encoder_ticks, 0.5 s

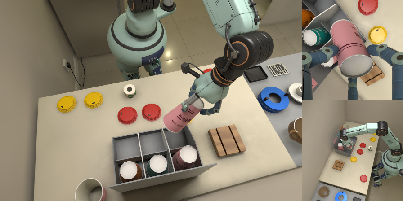R joints 10 23 84 -14 72 -90, 486 -149 282, -14 -23 -96, 6 97 -25, 57, tips 0 -36 146, 32 18 146, -32 18 146. Torso joints 280. Base. Camera 637 -426 823, -39 28 -88, 58 82 0
2161,2308,3001,1887,2869,1023,57,0,-36,146,32,18,146,-32,18,146,280,0,0,2048

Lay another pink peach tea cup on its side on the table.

2309,2414,2749,2136,2959,719,42,0,-34,146,26,16,145,-26,17,145,280,0,0,2048
